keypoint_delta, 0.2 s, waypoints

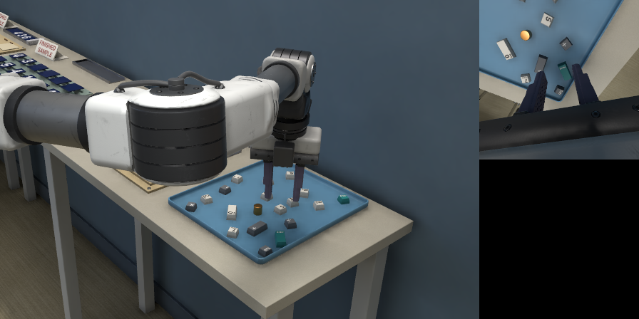R 91 503 882, 1 100 8, 99 0 -16, 37. Base. Camera 593, 1 45 89, 100 -3 0

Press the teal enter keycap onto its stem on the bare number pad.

R504533489510500475480500493 B500500500
